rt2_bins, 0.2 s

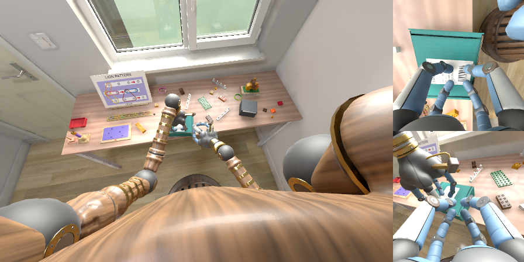R 487 -103 904, 83 36 -44, -17 -58 -80, 22, tips 0 -21 179, 20 0 179, 0 21 179, -21 0 179. L 560 9 842, 1 0 -100, -81 -59 -1, 42, tips 0 31 179, 31 0 179, 0 -31 179, -31 0 179. Base. Camera 92 -15 1711, 42 -9 -90, -22 -98 0

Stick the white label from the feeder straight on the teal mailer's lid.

0 128 128 128 128 128 128 227 128 128 128 128 128 128 128 128 128 128 128 128 129 128 127 128 128 128 200 128 128 128 128 128 128 128 128 128 128 128 128 128 128 128
